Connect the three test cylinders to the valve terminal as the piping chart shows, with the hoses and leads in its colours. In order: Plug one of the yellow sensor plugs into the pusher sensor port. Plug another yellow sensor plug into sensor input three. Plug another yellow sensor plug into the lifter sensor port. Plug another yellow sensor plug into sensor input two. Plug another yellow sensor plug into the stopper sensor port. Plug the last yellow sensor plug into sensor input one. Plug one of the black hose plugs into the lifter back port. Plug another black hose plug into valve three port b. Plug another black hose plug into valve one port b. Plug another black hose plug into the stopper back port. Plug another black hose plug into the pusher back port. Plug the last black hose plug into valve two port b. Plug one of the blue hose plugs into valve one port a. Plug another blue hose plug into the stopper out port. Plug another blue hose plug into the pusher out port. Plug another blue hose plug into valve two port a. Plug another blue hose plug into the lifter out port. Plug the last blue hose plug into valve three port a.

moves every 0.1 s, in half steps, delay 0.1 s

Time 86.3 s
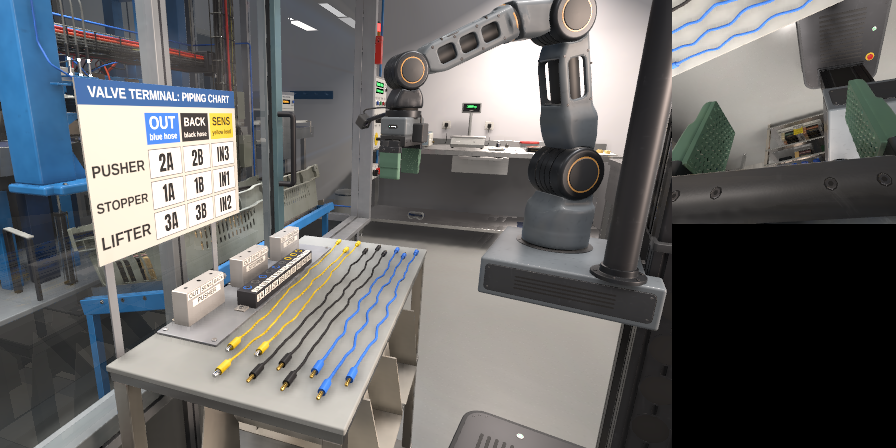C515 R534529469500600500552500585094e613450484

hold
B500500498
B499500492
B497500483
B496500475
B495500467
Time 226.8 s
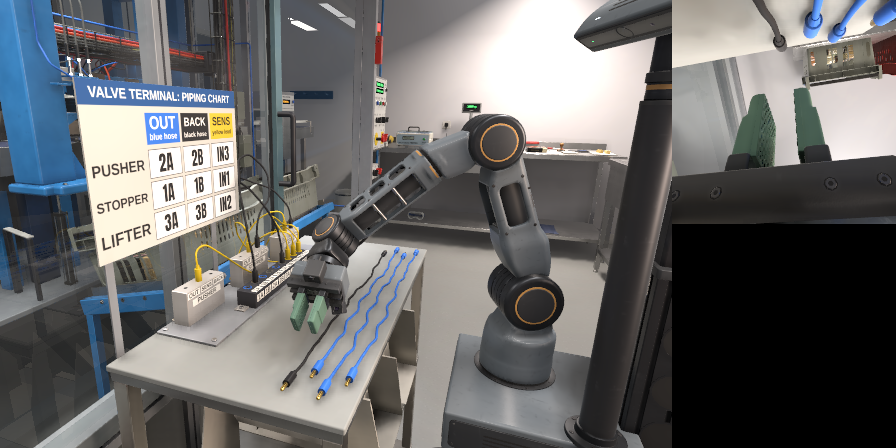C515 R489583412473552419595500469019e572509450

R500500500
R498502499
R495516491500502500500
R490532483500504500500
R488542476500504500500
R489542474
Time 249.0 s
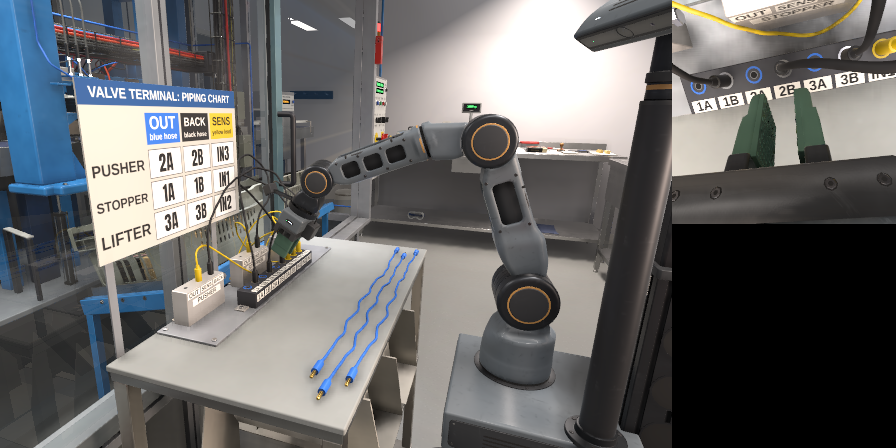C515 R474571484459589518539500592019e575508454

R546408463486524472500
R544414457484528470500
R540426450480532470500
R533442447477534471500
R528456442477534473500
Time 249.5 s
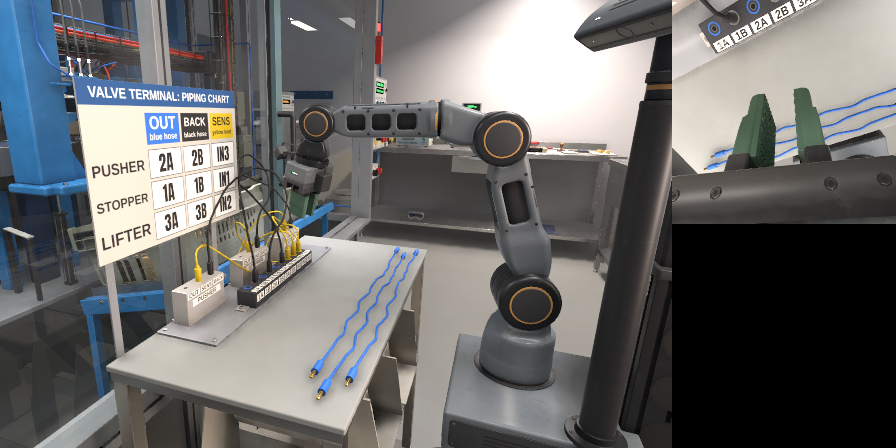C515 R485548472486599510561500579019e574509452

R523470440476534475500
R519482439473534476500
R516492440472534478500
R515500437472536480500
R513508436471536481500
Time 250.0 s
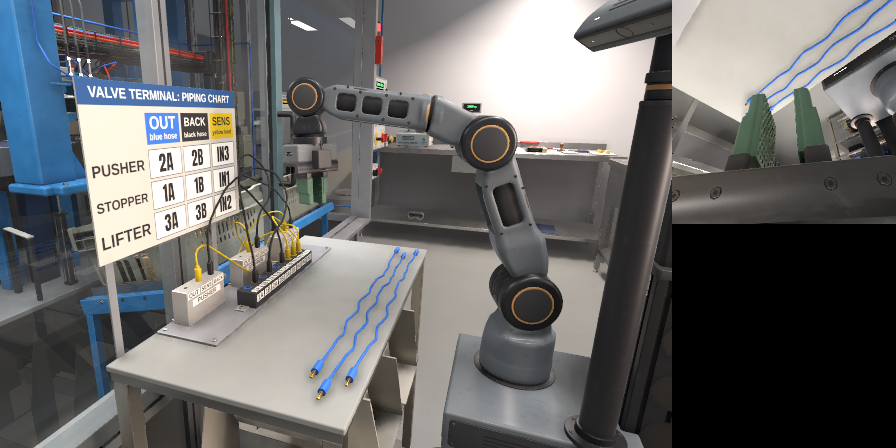C515 R491541456508599487583500555019e569510452

R513518438469536485500
R512526440469536487500
R513532443468536489500
R512540444466536492500
R515550448466536494500
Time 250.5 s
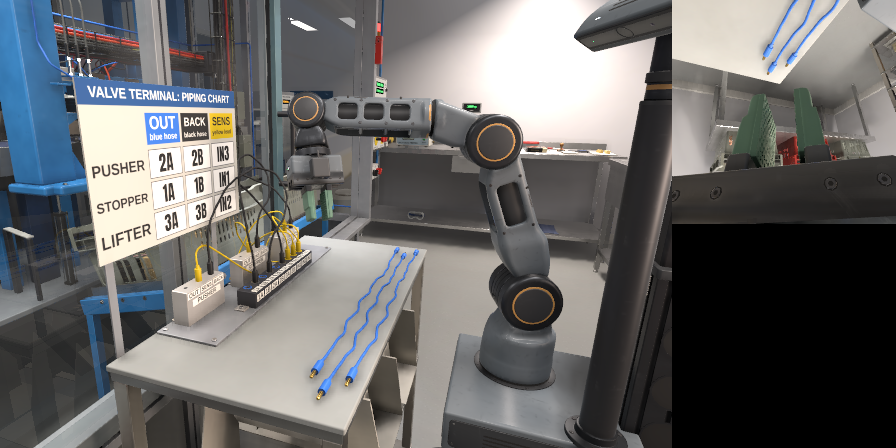C515 R495548439511589457597500524019e575508451

R514560450465536496500
R513568453466536499500
R513576458465536501500
R510582461464536502500
R506582466468532504500
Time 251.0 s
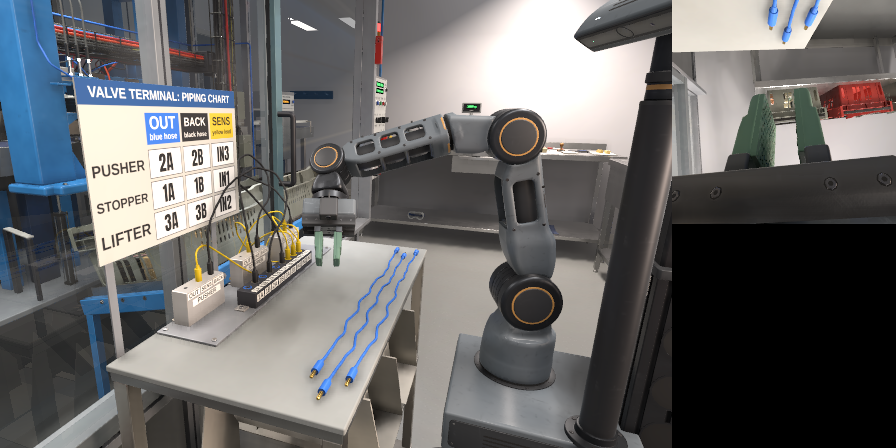C515 R499566426493570429600500490019e583506451

R504574469472528506500
R501562477478524506500
R498546484484520506500
R499530491490514504500
R500514496
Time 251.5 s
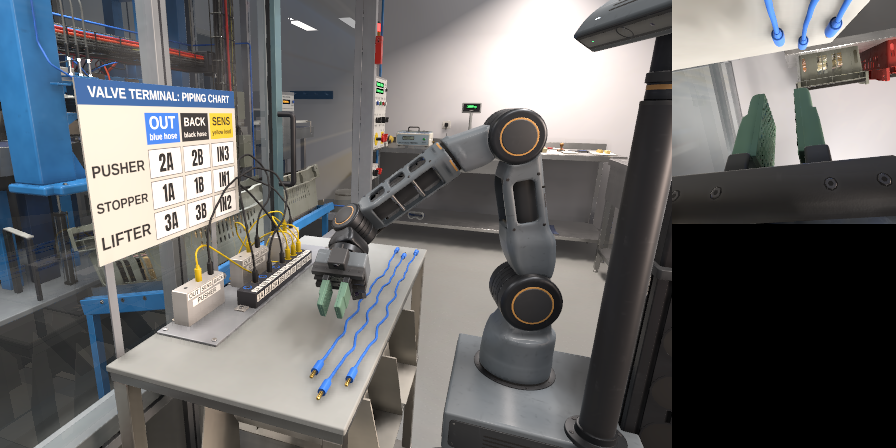C515 R499583420473553420595500468019e581507451

hold
hold
hold
R495516491
R490532483
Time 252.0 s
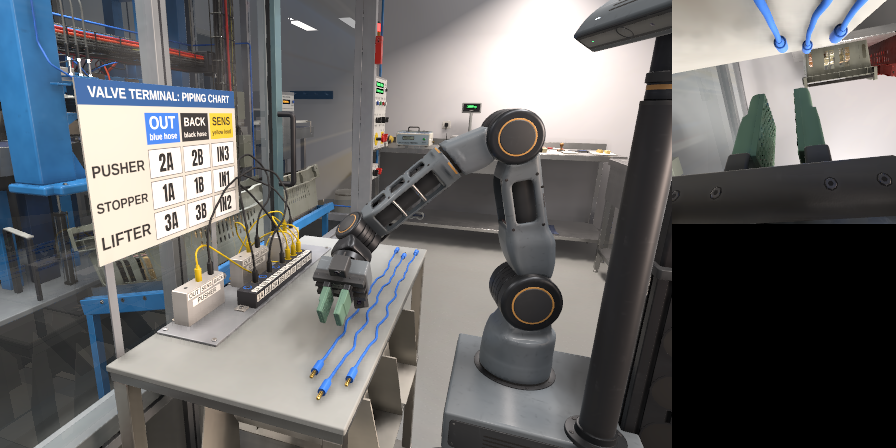C515 R499585419471552420594500467019e580507451

R488542478
R490540476500502500500
R489532474
R491522475
R492512473
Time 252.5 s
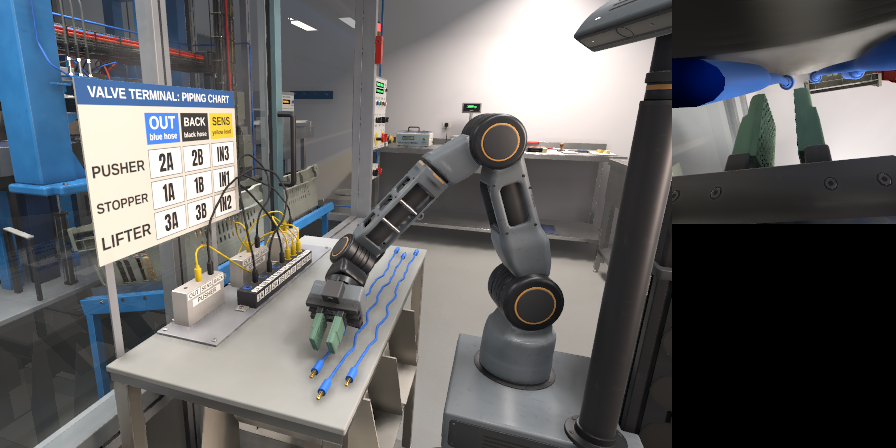C515 R496594412471552420594500466019e571509450

R496506472
R497504477
R498504484
R498504490
R500504496
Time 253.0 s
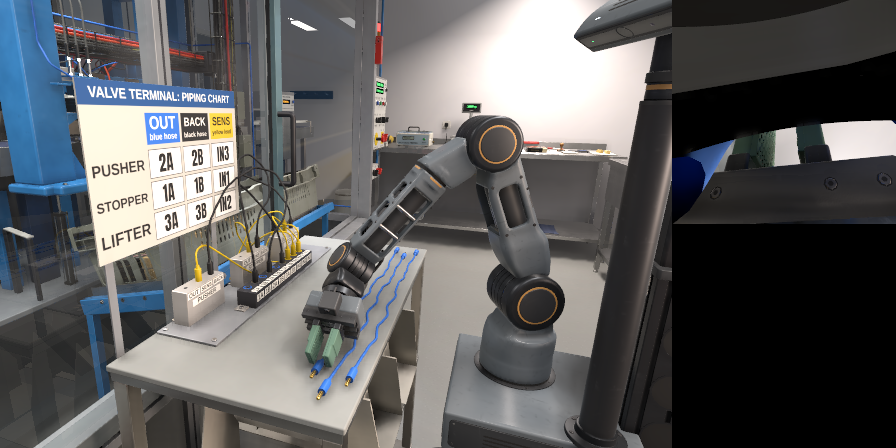C515 R495596406471552420594500466019e570510448

hold
hold
R500502500498500499481
hold
hold
hold
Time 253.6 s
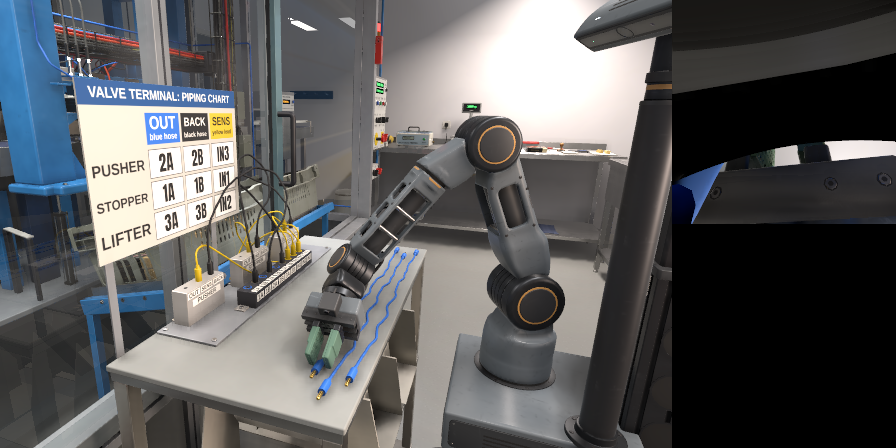C515 R495596406471552420594500466012e569510448

hold
hold
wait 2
R499486502507498499500
R497468507513496495500
R493452517518490494500
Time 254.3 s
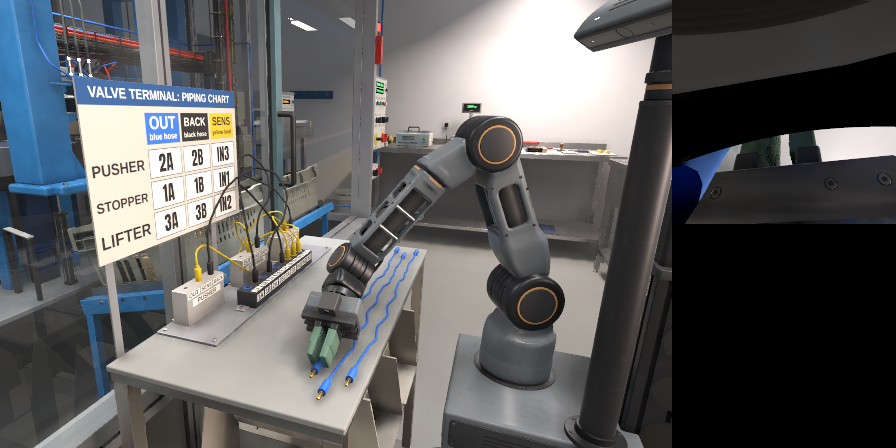C515 R495594406472555421594500467011e572509448

R489444526525482493500
R484436532529476493500
R479434539531470493500
R477436545533466494500
R477440549534466497500
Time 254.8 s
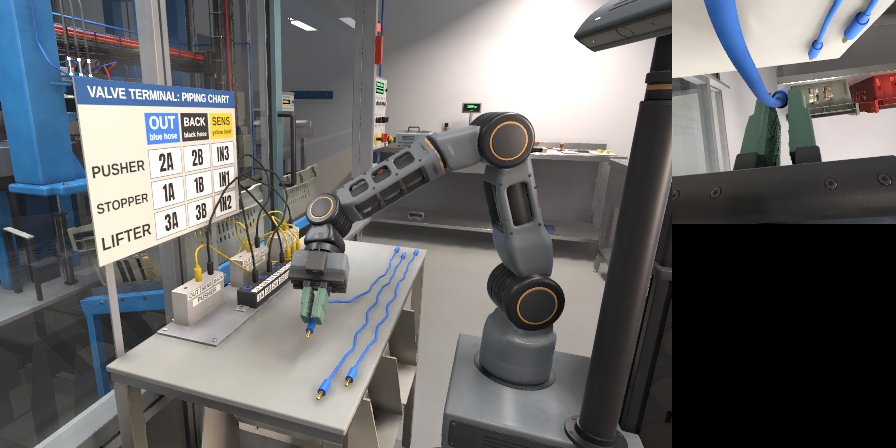C515 R491577415491574433599501488011e573509449

R478444547533466499500
R479448545530464500500
R479450545529464503500
R479452545530464506500
R482456544529462508500
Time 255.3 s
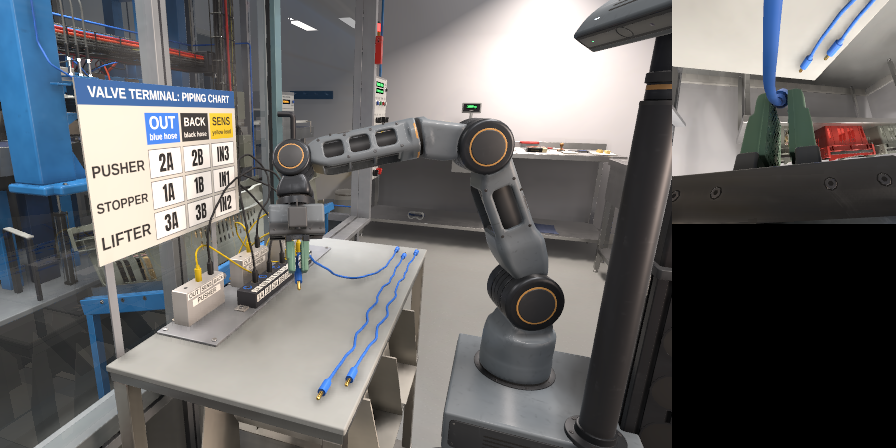C515 R485562428508591459598500521011e564512449

R482460544529462508500
R482464544530464510500
R482466542529466514500
R484470543528466516500
R484474543527464518500
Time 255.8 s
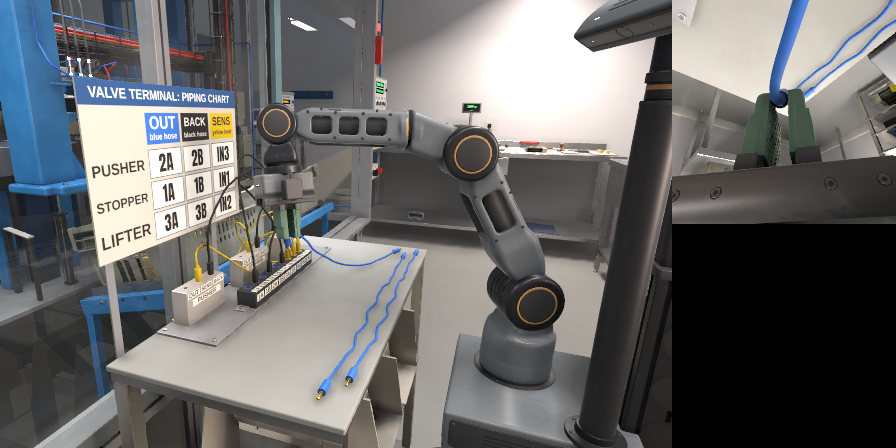C515 R479551440507599488585500552011e560514448

R485480541526464520500
R485484541526466522500
R485492541524468525500
R484500539522468526500
R485512535522466526500
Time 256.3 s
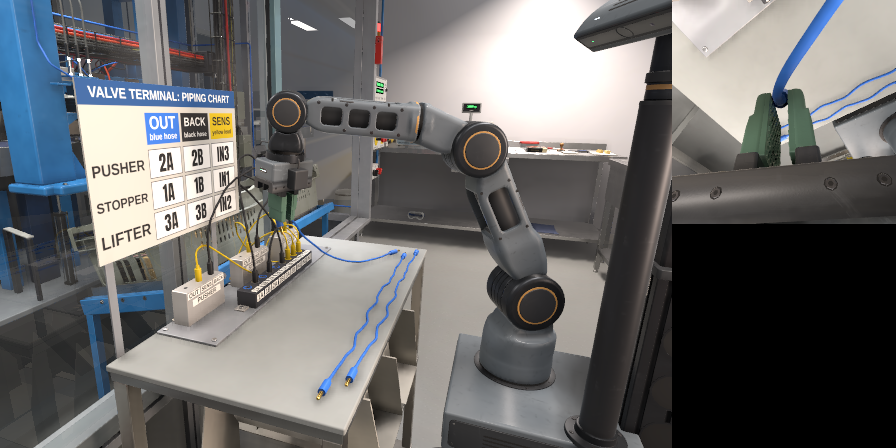C515 R475547452486598512564500577011e567511448

R482528532519466527500
R483552525516468528500
R481576520513472527500
R481594514509478521500
R481600509505486513500
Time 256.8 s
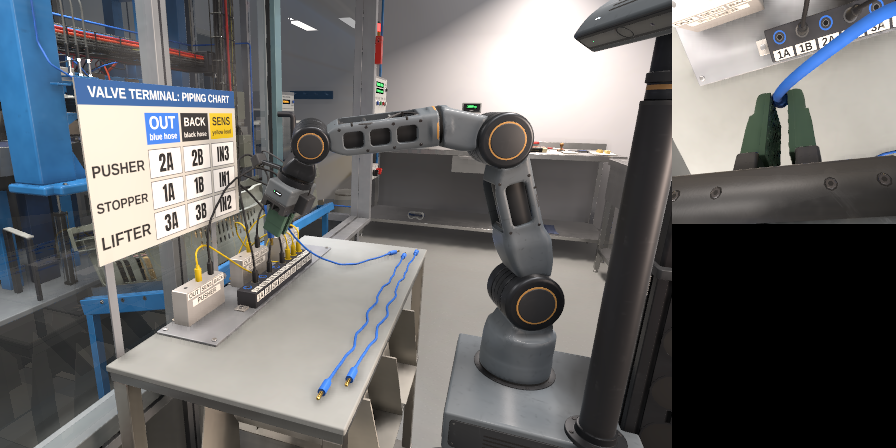C515 R470561459458589518538499592011e575508449

R475588509503492508500
R467568512
R463544515
R464524513499500502500
R469510511
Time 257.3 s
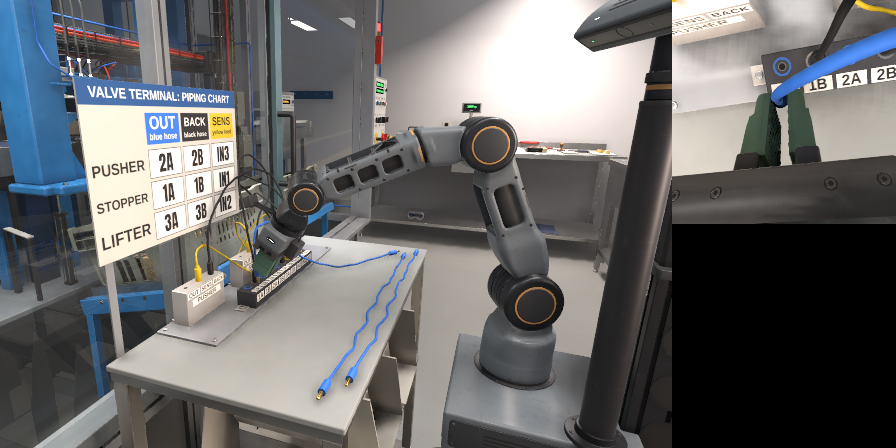C515 R462579463453586518534499594010e565512450

R477502508
R490500504
hold
hold
hold
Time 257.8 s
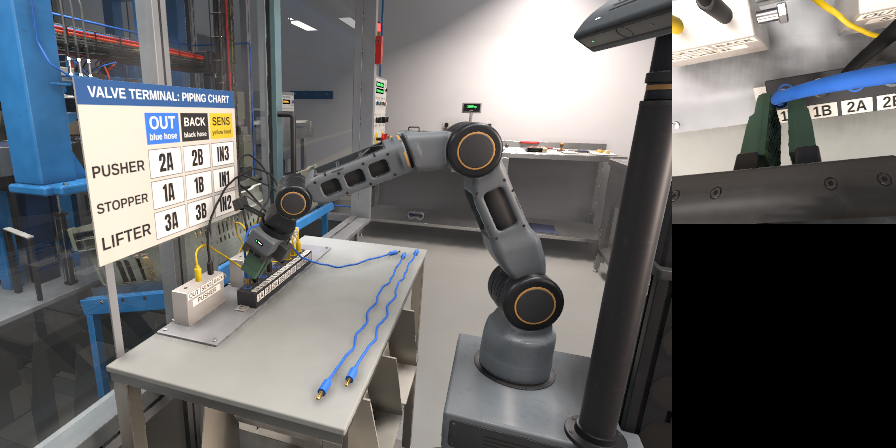C515 R458580464452586517534500594010e563513451

R500506500
R500514500
R500518500
R500516500
hold
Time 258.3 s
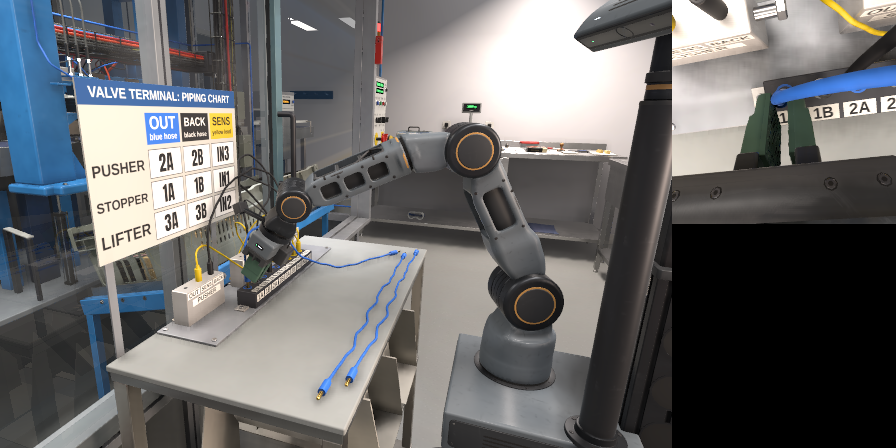C515 R458583464452586518534500594010e562513451

hold
hold
R500514500
R500524500
R500532500
R501530498
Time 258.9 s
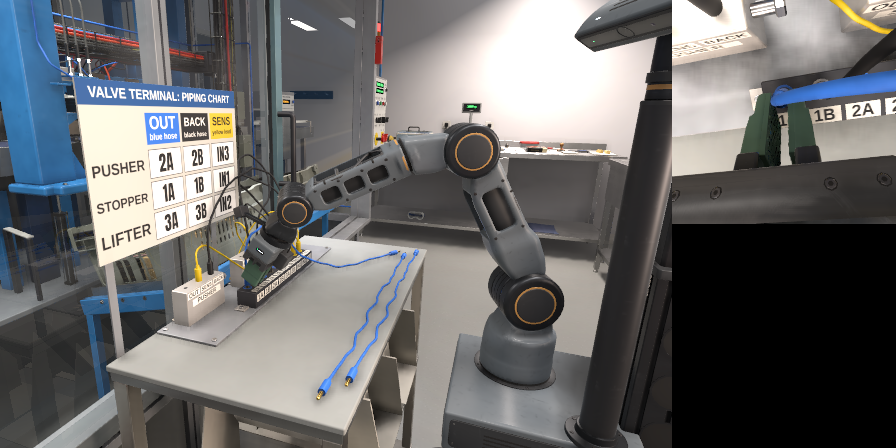C515 R458585464451585518534500594010e561513451

R501530498
R500520500
R500510500
R500500500
R500498500
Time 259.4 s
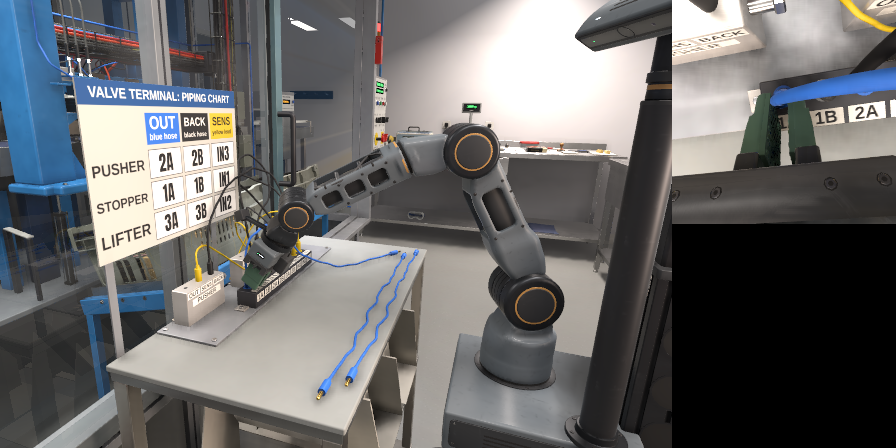C515 R458586464451585518534500594010e561514451

hold
hold
hold
R500498500500500500510
R500498500500500500508
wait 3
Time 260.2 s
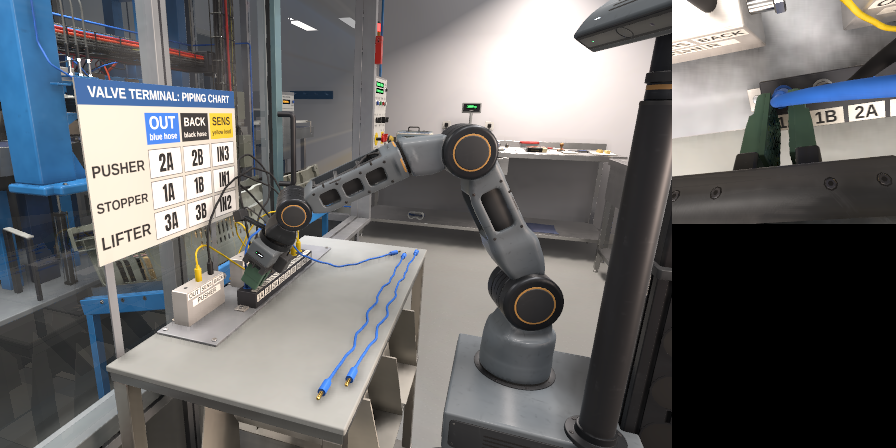C515 R458586464452586518534500594016e561514451

hold
R503498499
R508488497
R516474494499500497500
R529456493498498495500
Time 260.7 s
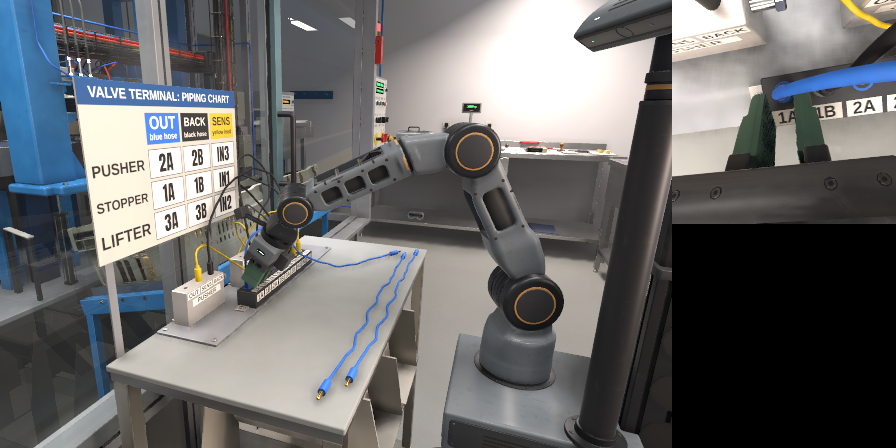C515 R460583463453586517534500594019e563513450

R541440491497496492500
R551426491496494488500
R561418495494492482500
R567418500492490477500
R571420506494486474500
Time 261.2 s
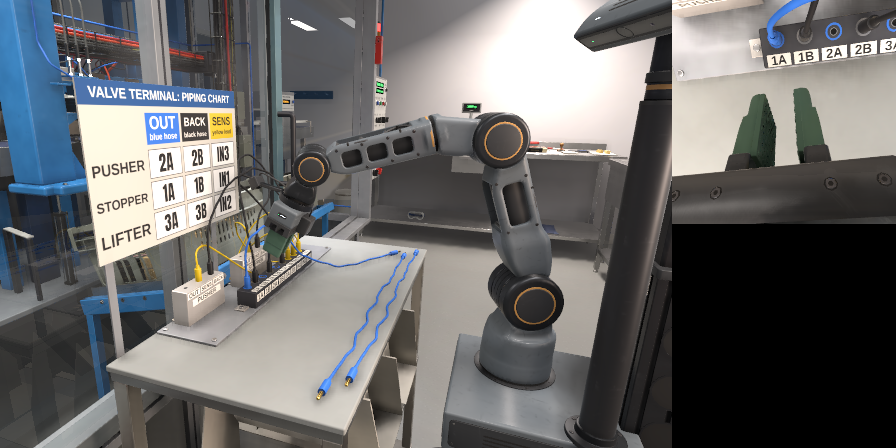C515 R474563462463592511527500596019e576508450

R574424515493484471500
R575430527493484469500
R578440541495482465500
R578450552494478463500
R576464566495476461500
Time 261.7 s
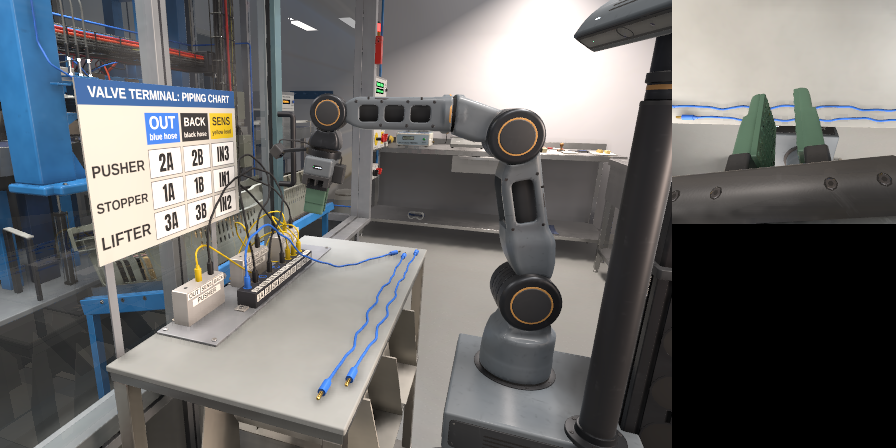C515 R495545470491600501510500599019e581507452

R574476578497476460500
R568490587501476461500
R564500591503476462500
R560512594503476460500
R555520597505476461500
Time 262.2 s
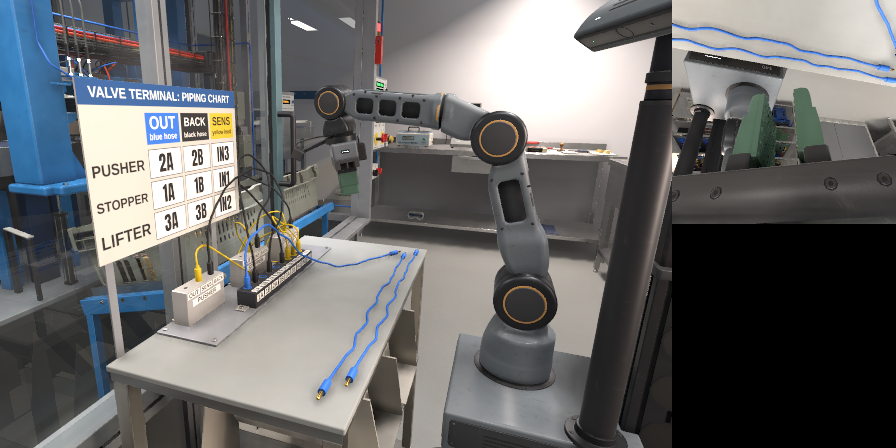C515 R513543494526597503487500599019e576508458

R550530594506476464500
R546538593508476464500
R541548593510476465500
R537556589512478466500
R530566584514478467500
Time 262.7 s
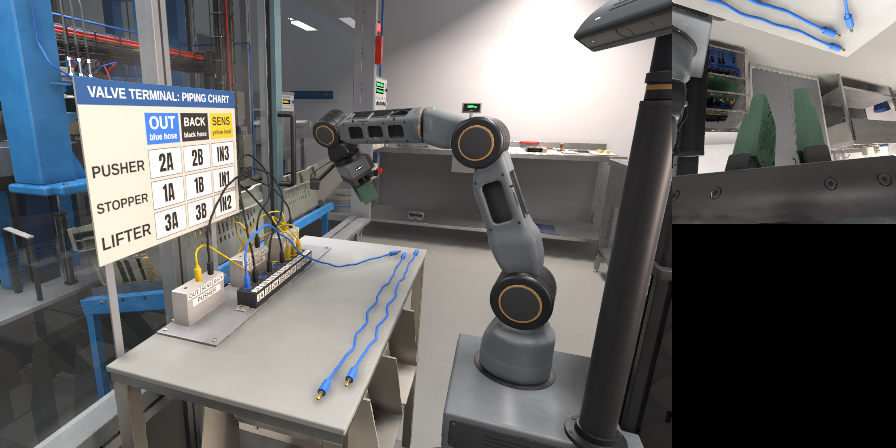C515 R525554518553583518466501594019e571511464

R526572578515478469500
R522578572515478469500
R521580565515478469500
R517578553515480474500
R515570541516482478500
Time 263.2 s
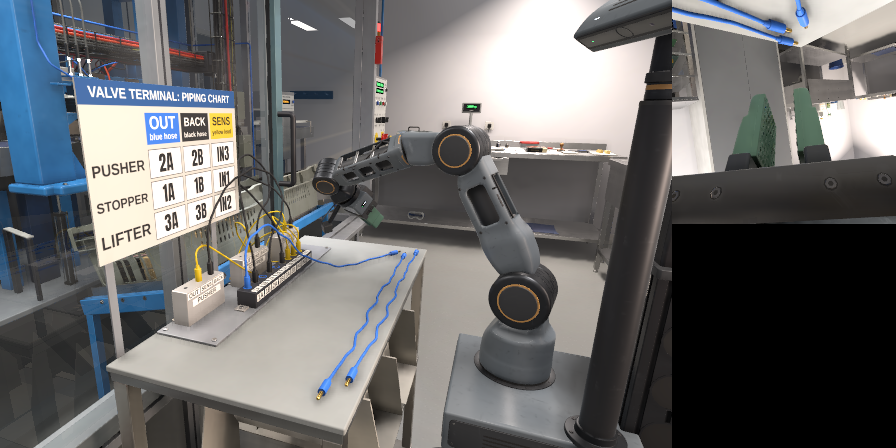C515 R532574537567562540448501586019e564516471

R511558531512486481500
R507544520510488487500
R505524509506492492500
hold
R500500500500500500500
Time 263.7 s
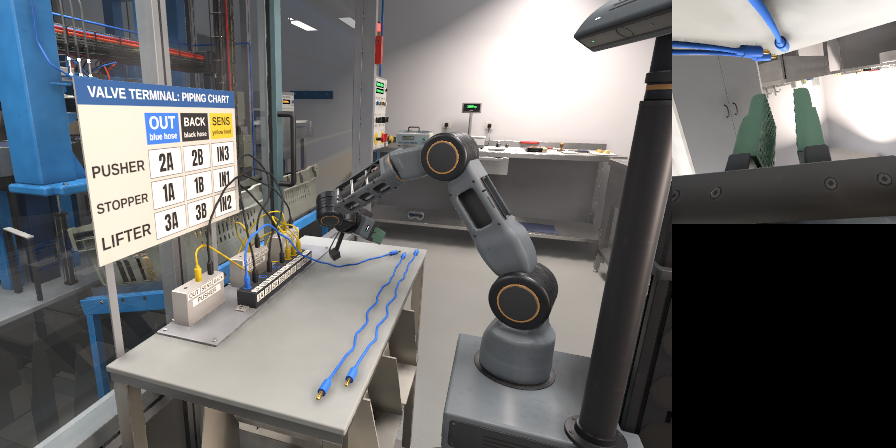C515 R534583541570551550441501581019e560518473

hold
R501502503
R511516511500496500500
R521532517500490500500
R526540522500490500500
R528540522499494502500
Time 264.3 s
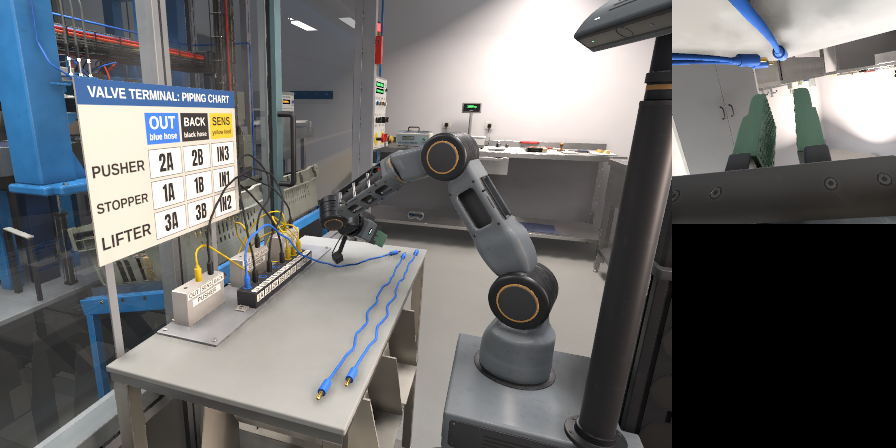C515 R537588544567552553438501578019e561518475

R526534522
R523522518500498500500
R524514516
R527508513
R521504511
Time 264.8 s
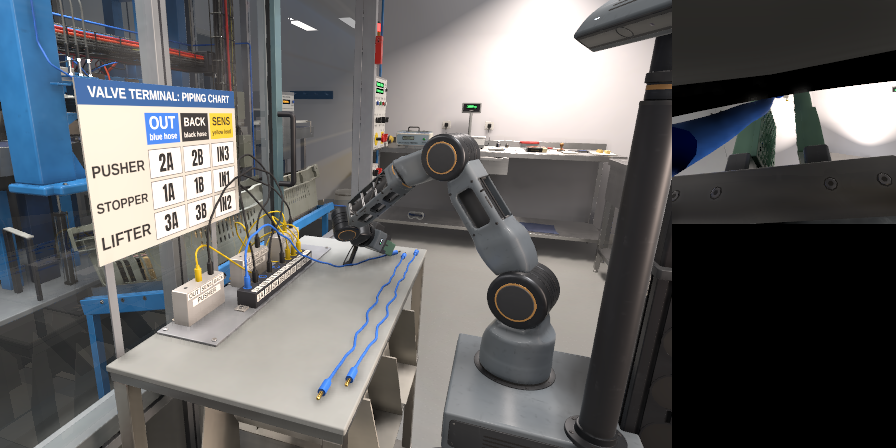C515 R544595549566552554436501577019e563519478

R514502508
R508504506
R504504502
hold
R500502500500500500481
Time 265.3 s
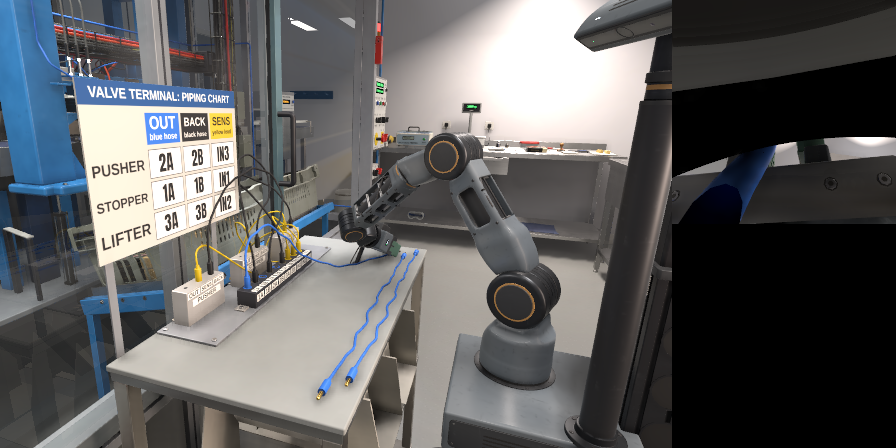C515 R547596551566552554436501577019e563519478

hold
hold
hold
hold
hold
hold
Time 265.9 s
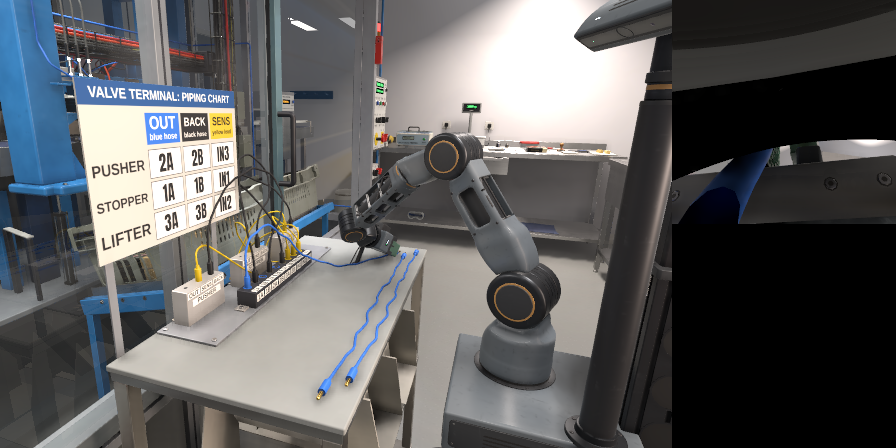C515 R547596551566552554436501577011e563519478

hold
R500492500495500507500
R500480500490500513500
R500470500486500518500
R500466500481502525500
R500460500476504531500
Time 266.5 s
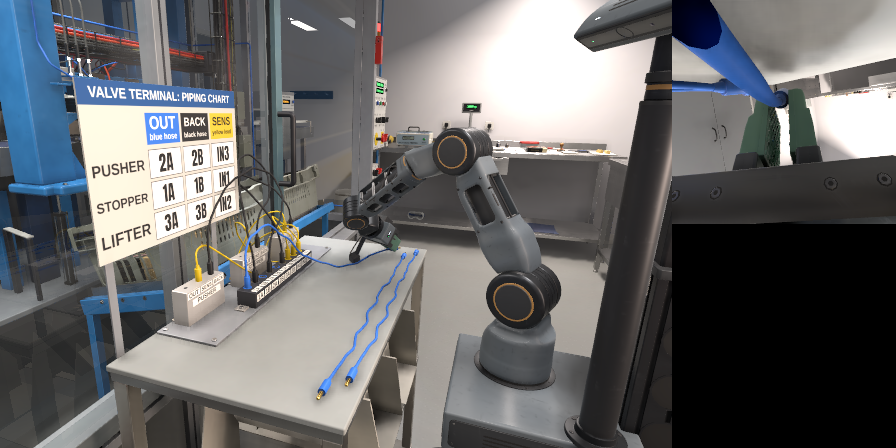C515 R547590551558566548436501577011e569515475

R502456501472504536500
R499456502469504537500
R500456500471506538500
R500460500471506538500
R498460499471506540500
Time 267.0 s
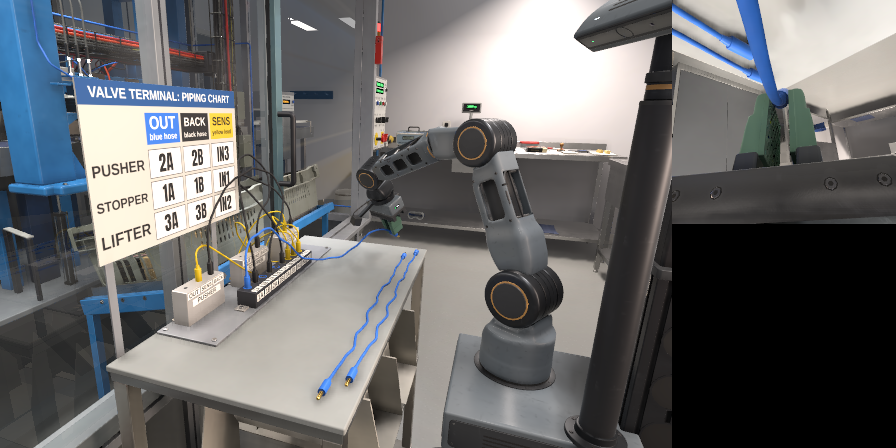C515 R547579551532592524440500580011e579511473

R496462498472508540500
R495462496473508539500
R493462495473508539500
R492464492475510539500
R488462488474512541500
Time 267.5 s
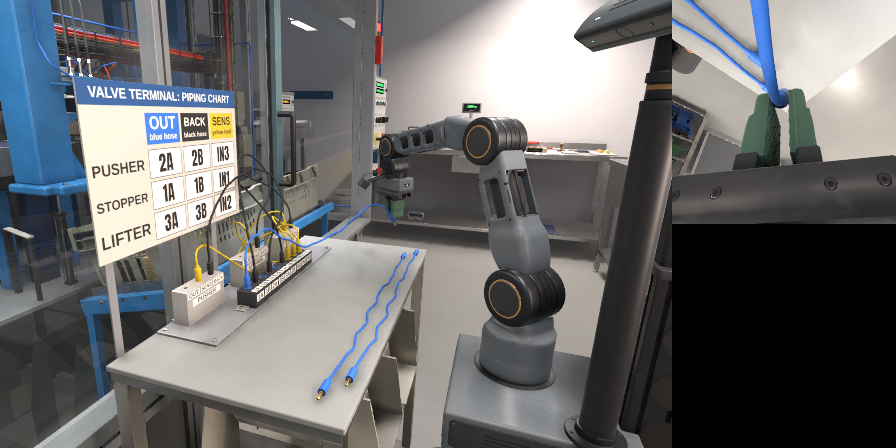C515 R545568550496600498447500585011e584511475

R482460486476512542500
R475458481479514541500
R466454473479516539500
R448450459482520538500
R433448448485522535500
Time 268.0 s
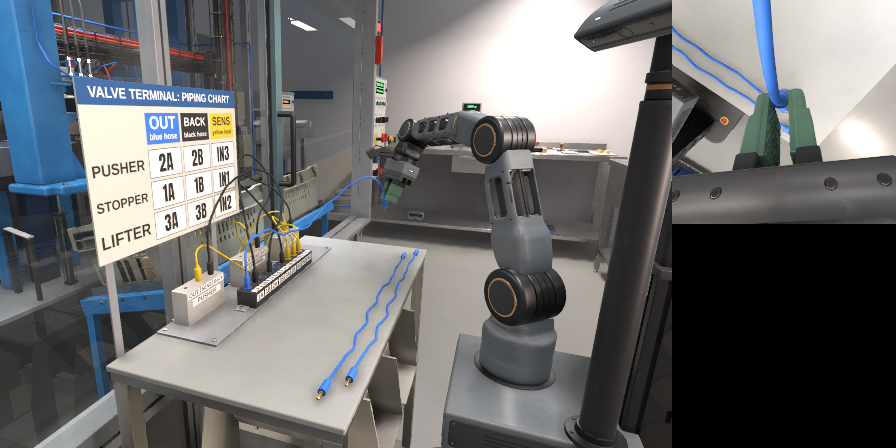C515 R536556543457589482460499592011e587509472

R426452439489522526500
R418458436492524518500
R416466437497522512500
R415472434500522506500
R415478434499520502500
